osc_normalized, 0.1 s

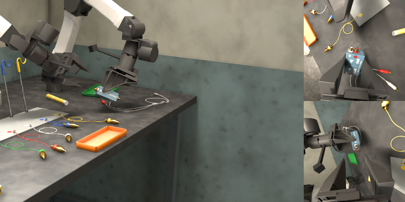R 334 80 127, 23 82 -53, -5 -53 -84, 56. L 368 157 77, -9 -49 -87, -69 66 -30, 45. Camera 1088 -1066 413, -39 89 -25, 91 41 6

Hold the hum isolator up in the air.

[0.000, 0.000, 0.000, 0.000, 0.000, 0.000, -0.49, -0.019, -0.046, 0.008, -0.003, 0.008, -0.014, 0.08]
